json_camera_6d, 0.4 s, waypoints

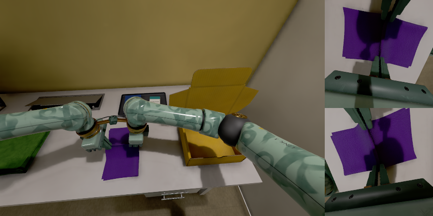R -114 148 550, -18 68 71, -10 -73 67, 8. L -226 158 539, 17 65 74, 10 73 -67, 3. Base. Head -5 48. Camera 548, 0 -67 -74
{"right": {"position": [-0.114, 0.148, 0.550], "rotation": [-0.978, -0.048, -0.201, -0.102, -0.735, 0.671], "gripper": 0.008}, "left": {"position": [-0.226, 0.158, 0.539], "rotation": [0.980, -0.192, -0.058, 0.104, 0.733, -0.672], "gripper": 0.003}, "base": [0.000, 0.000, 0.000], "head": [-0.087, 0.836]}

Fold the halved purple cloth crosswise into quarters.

{"right": {"position": [-0.117, 0.118, 0.530], "rotation": [-0.978, -0.036, -0.207, -0.109, -0.756, 0.646], "gripper": 0.006}, "left": {"position": [-0.230, 0.127, 0.521], "rotation": [0.980, -0.188, -0.060, 0.104, 0.752, -0.651], "gripper": 0.000}, "base": [0.000, 0.000, 0.000], "head": [-0.088, 0.836]}
